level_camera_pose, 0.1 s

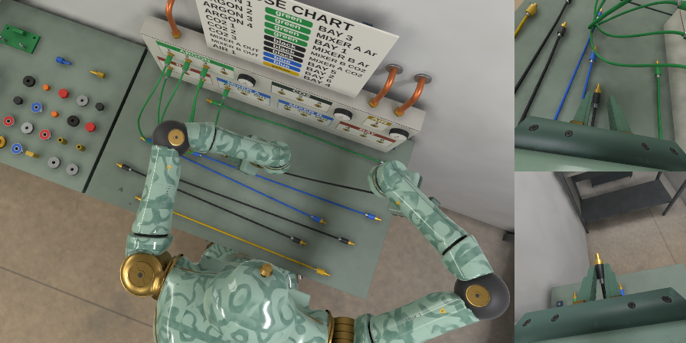R 430 1034 76, 61 76 -22, -34 0 -94, 15. L -71 1195 249, -61 76 21, 34 1 94, 28. Base. Camera 2072, 0 99 16, 100 0 0
R607758269561576478466500406015 L482799312439576521534501594028 B500500500

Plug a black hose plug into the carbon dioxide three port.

R607758269561576478466500406000 L480804312439576520532501595028
